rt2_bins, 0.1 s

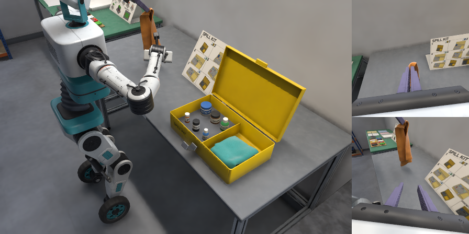R 393 -152 257, 41 69 -59, 82 -56 -8, 49. L 516 174 393, 69 -2 -72, -3 -100 0, 4. Base. Camera -256 -1285 994, 42 63 -65, 83 -56 -1

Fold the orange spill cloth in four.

0 128 133 128 131 123 137 157 118 123 132 128 126 129 255 128 128 128
